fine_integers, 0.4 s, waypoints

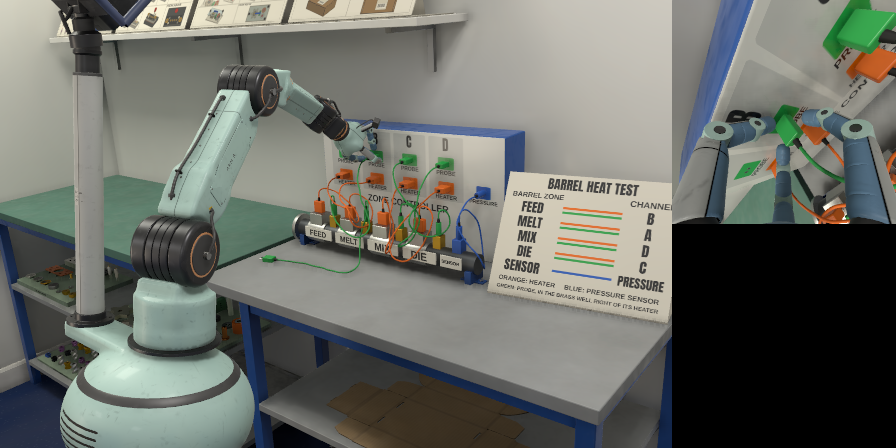R 759 190 1060, 82 1 -57, -57 -2 -82, 38, tips 0 -19 143, 29 15 146, -26 14 146. Base. Camera -675 -977 1443, 70 65 -30, 66 -75 -7
75887,18956,105997,-16593,16155,-8585,3835,0,-1941,14347,2851,1504,14563,-2639,1400,14594,0,0,0

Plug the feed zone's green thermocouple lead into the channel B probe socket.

75937,18966,106108,-16580,16138,-8591,4464,0,-3405,14786,2452,1454,14636,-2439,1400,14694,-7,0,0
